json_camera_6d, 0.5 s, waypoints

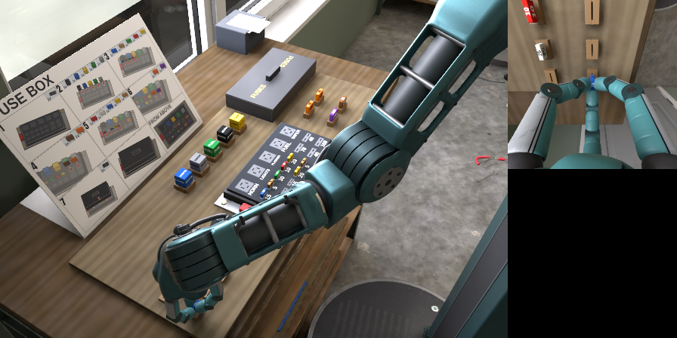R -102 230 771, 1 70 71, 50 61 -61, 4, tips 0 -10 152, 9 5 152, -9 5 152. Base. Camera 756, -1 -70 -71
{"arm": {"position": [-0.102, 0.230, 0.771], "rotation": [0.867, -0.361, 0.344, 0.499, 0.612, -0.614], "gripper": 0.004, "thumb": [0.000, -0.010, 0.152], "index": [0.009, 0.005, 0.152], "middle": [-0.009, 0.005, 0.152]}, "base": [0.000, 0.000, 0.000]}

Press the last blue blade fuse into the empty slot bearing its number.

{"arm": {"position": [-0.051, 0.147, 0.801], "rotation": [0.867, -0.361, 0.343, 0.498, 0.613, -0.614], "gripper": 0.000, "thumb": [0.000, -0.004, 0.149], "index": [0.001, 0.001, 0.148], "middle": [-0.002, 0.001, 0.148]}, "base": [0.000, 0.000, 0.000]}
